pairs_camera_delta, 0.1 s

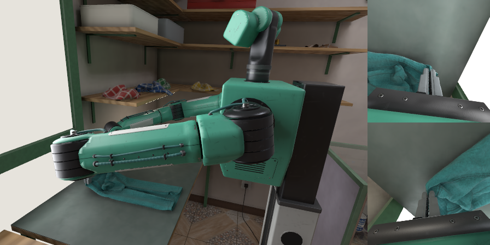R -384 232 1022, -24 94 26, 73 35 -59, 3. L -431 260 913, -14 89 43, -95 -25 21, 3. Base. Camera 1387, 5 -96 -28

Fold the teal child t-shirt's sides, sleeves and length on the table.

R: position x=+8 y=-13 z=-6 rotation rx=+3.2 ry=-2.3 rz=+2.6 grip=-3 | L: position x=+9 y=-15 z=-6 rotation rx=+1.5 ry=-1.0 rz=+3.7 grip=+3 | base forward=+0 left=+0 turn_left=+0.0
